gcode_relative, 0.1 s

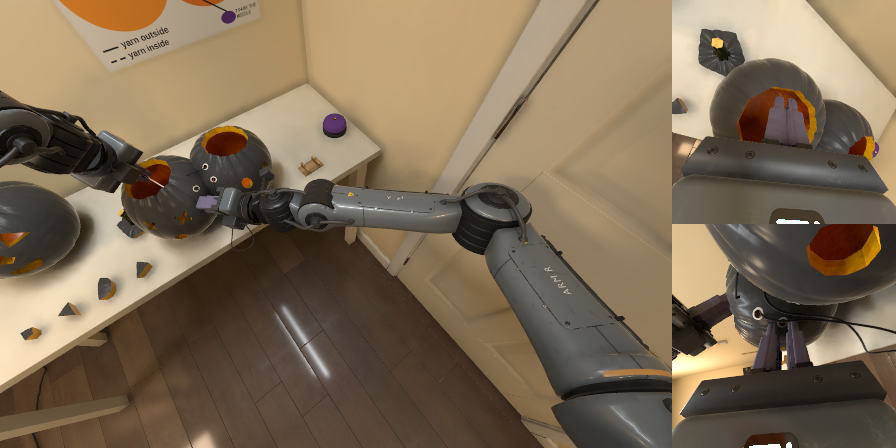R 593 196 126, 47 82 -33, 4 -40 -92, 13. L 667 312 182, 47 4 -88, 64 -70 31, 4. Base. Camera 222 -15 631, 45 -11 -89, -24 -97 0

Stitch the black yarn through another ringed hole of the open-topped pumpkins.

T1 G91 G1 X1.6 Y0.2 Z0.1
T2 G91 G1 X0.8 Y-4.2 Z-5.6 A-1.4 B1.2 C-1.7 S0.0
